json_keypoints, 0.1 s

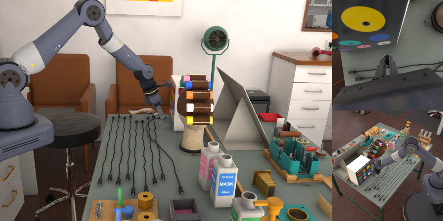R 626 -235 62, 29 -25 -92, -65 -76 0, 12. Base. Camera -439 -1042 545, 76 56 -32, 60 -80 4
{"arm": {"points": [590.3, -204.9, 172.6, 636.1, -222.8, 61.9, 615.3, -247.3, 62.0]}, "base": [0.0, 0.0, 0.000]}

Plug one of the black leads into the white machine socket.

{"arm": {"points": [607.6, -210.9, 172.7, 646.4, -238.3, 62.0, 631.4, -252.0, 62.0]}, "base": [-0.2, -0.1, 0.000]}
